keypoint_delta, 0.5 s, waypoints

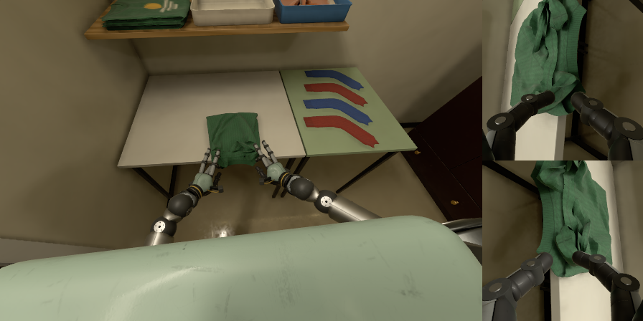R 76 648 369, -58 46 67, -6 -85 53, 20, tips 0 -20 145, 23 103 129, 0 18 147, -23 103 129. L -101 652 338, 41 46 78, 6 85 -53, 17, tips 0 18 145, 23 -103 129, 0 -16 146, -23 -102 129. Base. Head -6 59. Camera 1456, 0 86 52, 100 0 0

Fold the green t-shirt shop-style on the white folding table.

R503490511503522486500489509t500488500i500500500m500512500r500500500 L492489512501525482499490509t500512500i500500500m500487500r500500500 B500500500
